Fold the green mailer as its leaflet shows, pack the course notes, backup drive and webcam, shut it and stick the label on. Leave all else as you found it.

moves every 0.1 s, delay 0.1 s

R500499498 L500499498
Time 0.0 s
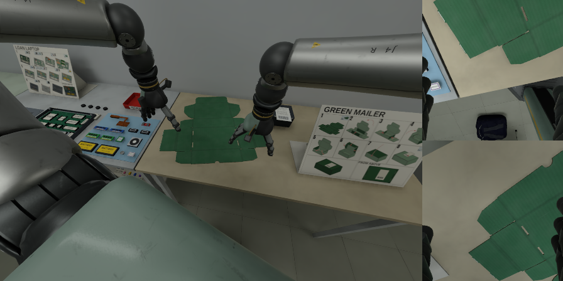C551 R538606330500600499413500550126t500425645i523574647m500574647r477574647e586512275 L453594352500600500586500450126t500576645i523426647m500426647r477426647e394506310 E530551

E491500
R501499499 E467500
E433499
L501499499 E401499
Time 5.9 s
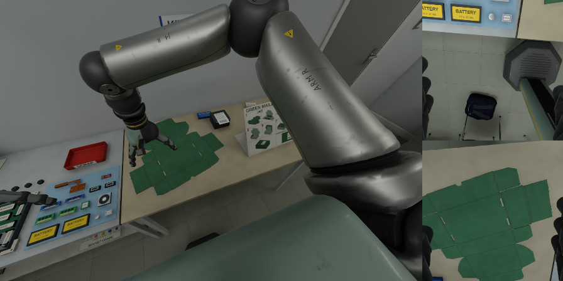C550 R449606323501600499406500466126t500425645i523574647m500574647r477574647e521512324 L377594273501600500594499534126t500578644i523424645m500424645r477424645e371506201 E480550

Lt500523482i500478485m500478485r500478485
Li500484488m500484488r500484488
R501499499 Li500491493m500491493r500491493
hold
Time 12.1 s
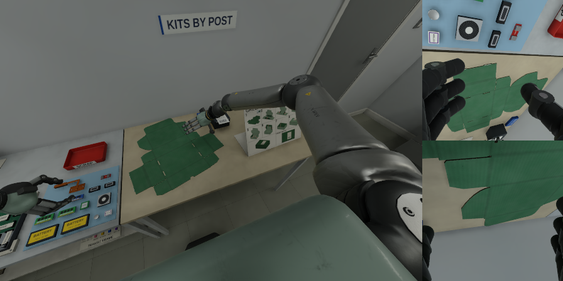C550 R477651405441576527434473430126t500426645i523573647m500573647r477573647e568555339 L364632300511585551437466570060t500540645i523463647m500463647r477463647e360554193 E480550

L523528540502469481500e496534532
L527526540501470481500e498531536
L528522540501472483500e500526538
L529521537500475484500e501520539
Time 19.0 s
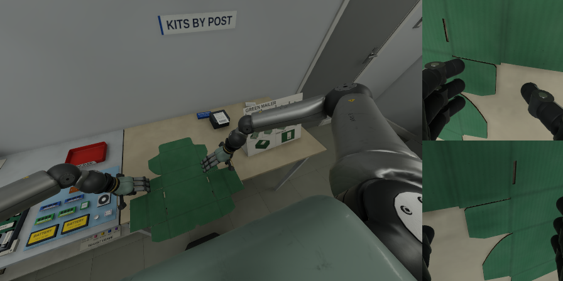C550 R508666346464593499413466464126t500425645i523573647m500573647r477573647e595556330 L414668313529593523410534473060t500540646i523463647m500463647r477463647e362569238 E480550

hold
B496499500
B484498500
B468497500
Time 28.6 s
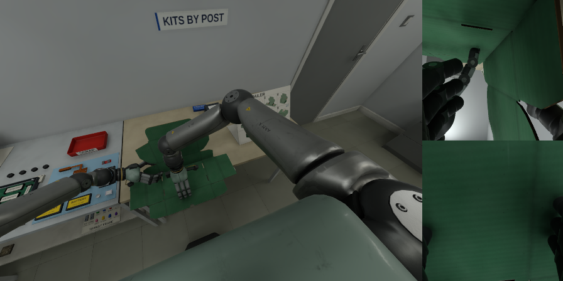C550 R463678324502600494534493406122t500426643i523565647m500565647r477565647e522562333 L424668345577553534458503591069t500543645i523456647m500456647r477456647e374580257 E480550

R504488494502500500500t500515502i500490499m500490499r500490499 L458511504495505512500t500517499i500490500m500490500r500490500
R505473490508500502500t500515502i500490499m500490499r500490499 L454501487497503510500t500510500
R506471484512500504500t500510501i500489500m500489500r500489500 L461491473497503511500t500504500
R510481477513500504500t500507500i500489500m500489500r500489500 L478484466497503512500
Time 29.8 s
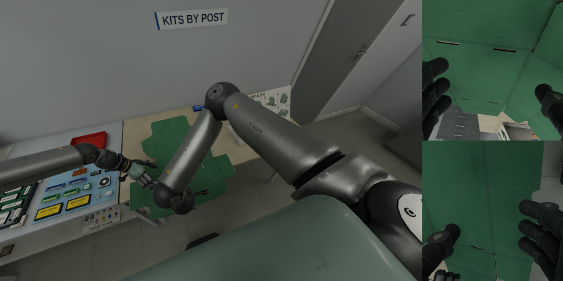C550 R473666300484589542530545416057t500459645i523534646m500534646r477534646e504556324 L436665330550586510466509593091t500556645i523446647m500446647r477446647e375559267 E480550

R505520490t500509499i500494500m500494500r500494500 L518518499
R503507497501500500500t500502500i500499500m500499500r500499500 L507506500499500501500
R501500499
Rt500501500
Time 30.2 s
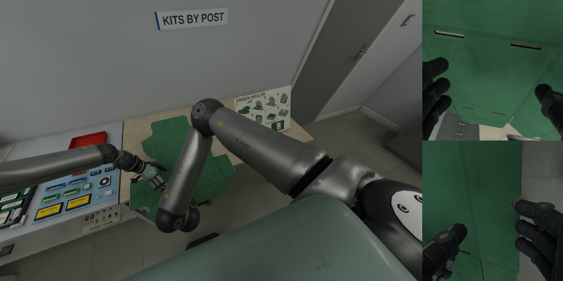C550 R474671298484588544530547417050t500464645i523531647m500531647r477531647e501561320 L441670330548587508466511593091t500556645i523446647m500446647r477446647e379562270 E480550

hold
hold
L501499501
Rt500501500
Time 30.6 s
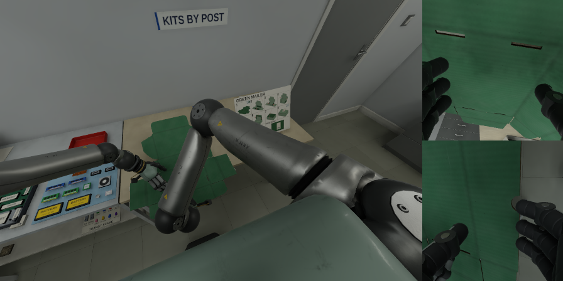C550 R474671298484588544530547417051t500464645i523533646m500533646r477533646e501561320 L440670330548587508466511593091t500556645i523446647m500446647r477446647e379562270 E480550

L501499501
hold
hold
hold
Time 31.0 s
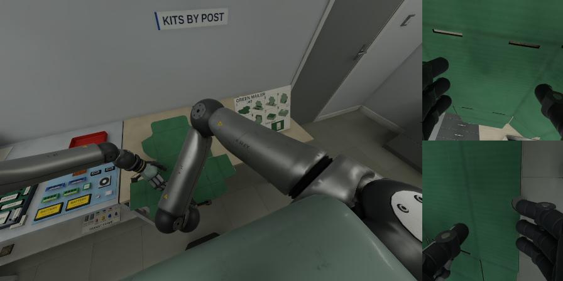C550 R473671298484588544530547417050t500465645i523533646m500533646r477533646e501561320 L440670331548587508466511593091t500556645i523446647m500446647r477446647e379562270 E480550

R503511499 L505508497
R505523498 L509515495500501500500
R506528499e508525501 L508515496
R504524502e516527505 L503510499
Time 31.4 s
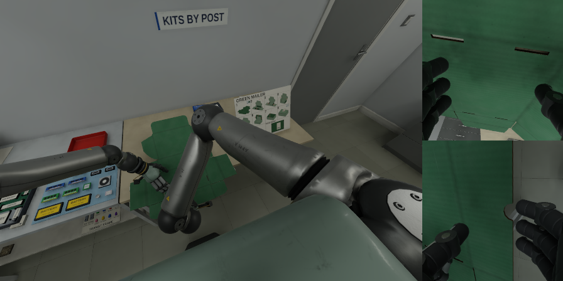C550 R475679297484588544530547417050t500465645i523533646m500533646r477533646e502568320 L443674330549587507467511594091t500556645i523446647m500446647r477446647e381565271 E480550

R500515511e524520512 L501509499
R495502519e526507516 L501508499
R495486518e518492514 L501507498
R496475512499500501500
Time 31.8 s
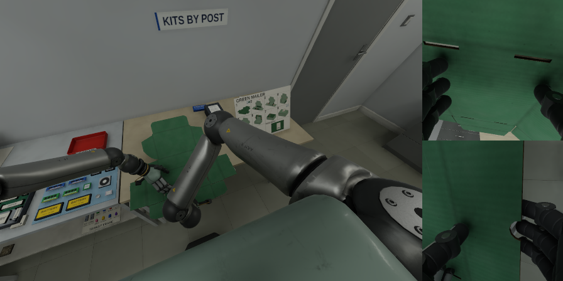C550 R473679305484588544530547417050t500465645i523533647m500533646r477533646e510572325 L442676331548587509466509594090t500554645i523446647m500446647r477446647e381566272 E480550

R498474509496500502500 Lt500502500
R499478509493500504500
R500483510490500508500
R500488511487500510500i500498500r500497500 Lt500503500
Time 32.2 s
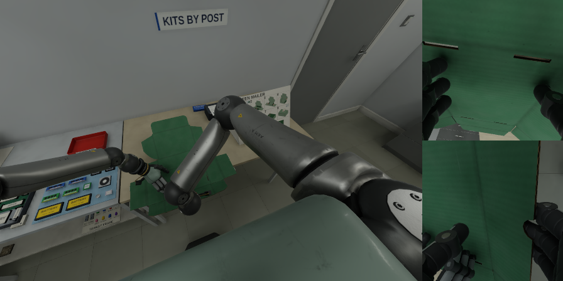C550 R472672308477591534527539412052t500465645i523534647m500535647r477537647e522563333 L442676331548587509466510593090t500554645i523445646m500446647r477446647e381566272 E480550

R499490513485500511500r500495500
R498490514485500511500m500497500 Li500501500
R498492510491500508500r500492499
Rm500496500r500491498 Lt500503500
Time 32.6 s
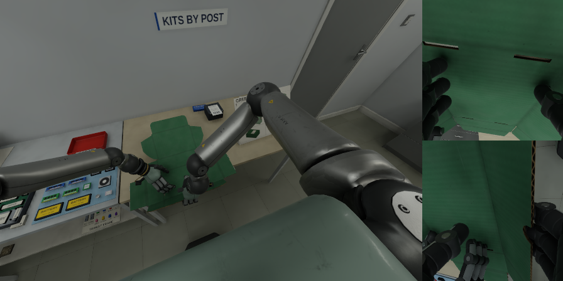C550 R471669312467592520523528407052t500465645i523533647m500535647r477538648e544559339 L442676331548587509466510593091t500555645i523446646m500446647r477446647e380566272 E480550

Rr500490498
Rr500490498 Lt500503501
Rr500490498 Li500501501
R500498501499501501500t500499500i500502500m500499500r500491498
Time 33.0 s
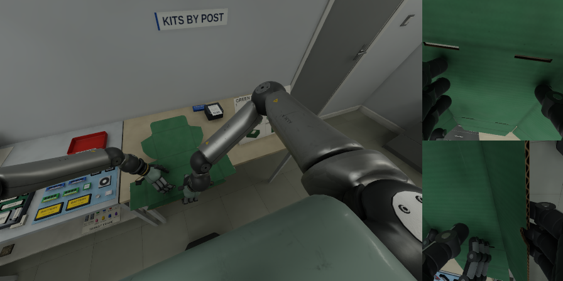C550 R471669312466592519523528407050t500465645i523533647m500533647r477536647e545559340 L442676331548587509466510593091t500555645i523446646m500446647r477446647e381566272 E480550

R499498504496502502500t500495500i500505500m500504499r500495498 Lt500503500
R498498507493502503500t500492500i500509500m500509500r500500499 L501507497
R498498510492502505500t500489500i500511500m500512500r500504499
R498498511492503505500t500488500i500512500m500513500r500508499
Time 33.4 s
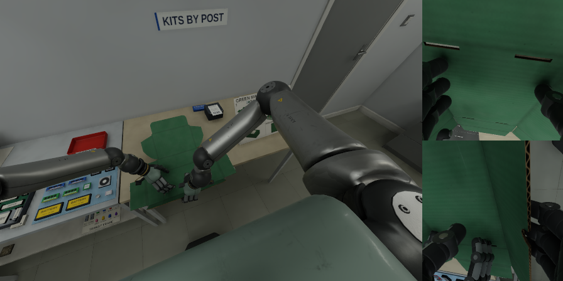C550 R471669315463592513520522405063t500459645i523540647m500540647r477542646e551560340 L442676331548587509466509593091t500556645i523446646m500446647r477446647e381566272 E480550

R498499510492503505500t500487500i500512500m500512500r500510500
R497499510492502505500r500507500 Li500500501
R497500510491502505500t500494500m500505500r500503500
R498500509491503503500
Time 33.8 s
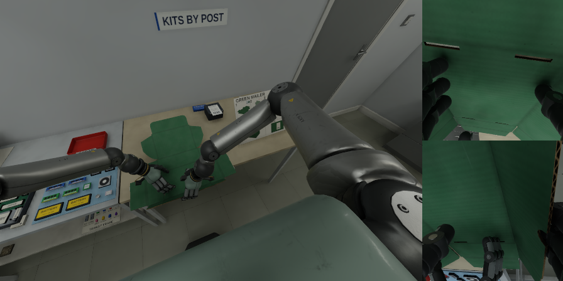C550 R470670318458591504517512402086t500447645i523551647m500551647r477557646e559561340 L442676331548587509466509594091t500556645i523446647m500446647r477446647e380566272 E480550

R498501508490503502500r500496501
R498502508490503502500r500493501
R498503509490503501500r500491501 Lt500503499
R499503508491503501500r500490501e501500500
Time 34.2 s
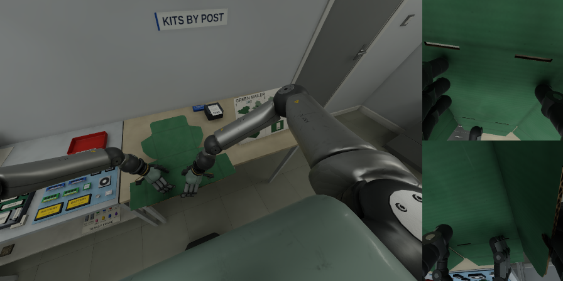C550 R469671322456589492513497401088t500447645i523552647m500552647r477559646e562562340 L442676331548587508466510593092t500556645i523446647m500446647r477446647e380566272 E480550

R499504508491503501500r500488501e501501500
R499504508491503501500r500487501 Li500499500
R500504505489503499500r500486502 Lt500503500
R500505503487502496500r500485502
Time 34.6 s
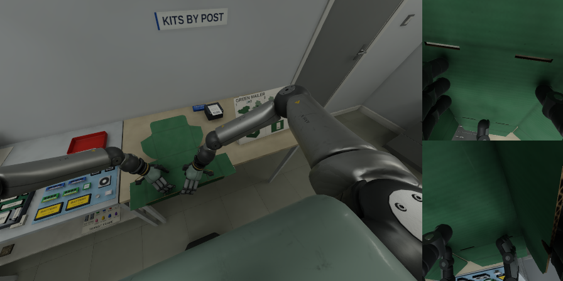C550 R469672323455587480510482402088t500447645i523552647m500552647r477556646e563563340 L442676331548587508466510594092t500556644i523447647m500446647r477446647e381566272 E480550

R500506501486501495500r500485501
R500506501487500495500r500486501
R500509501491501496500r500487501
R501512501r500487501 Lt500502501i500498500
